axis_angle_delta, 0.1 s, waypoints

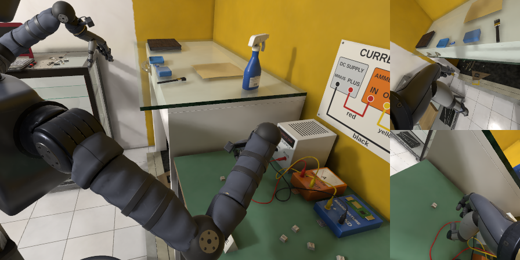R 472 -481 81, 6 -6 -100, 72 69 1, 21, tips 17 22 106, 17 72 108, 7 43 75, -10 40 66, -22 39 60. L 538 206 338, 0 0 -100, -100 0 0, 96, tips 15 12 123, 21 -106 124, 4 -106 125, -13 -107 122, -28 -104 102. Camera -150 -615 599, 76 39 -52, 47 -88 2

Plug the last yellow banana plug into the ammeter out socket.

right position: -0.9 4.6 -2.2; rotation: 0.71 0.68 -0.20 14.1; gripper: 2.1; thumb: 0.0 0.0 0.0; index: -0.1 0.1 0.0; middle: 0.0 0.0 0.0; ring: 0.0 0.0 0.0; little: 0.1 0.0 -0.1
left position: 0.0 0.0 0.0
